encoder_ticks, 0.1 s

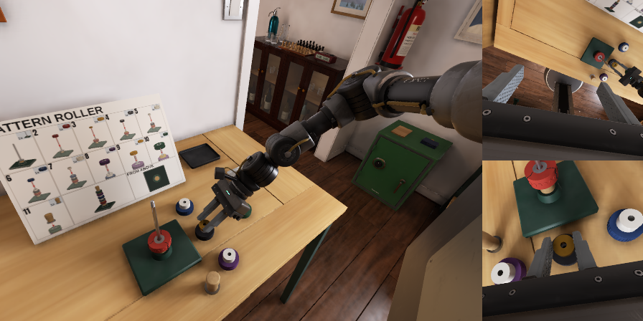R joints 63 48 -112 97 -7 3 -124, 489 -187 48, 26 70 -67, 94 -35 0, 31. L joints 136 8 -128 76 -74 51 150, 571 158 513, 0 0 -100, 0 -100 0, 110. Torso joints 843. Camera 205 89 582, 45 -64 -62, -76 -64 11
2765,2599,770,3150,1971,2082,642,31,3594,2135,589,2915,1207,2628,3755,110,843

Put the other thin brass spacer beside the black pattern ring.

2753,2592,770,3134,1979,2087,636,0,3595,2135,589,2916,1207,2628,3755,110,843
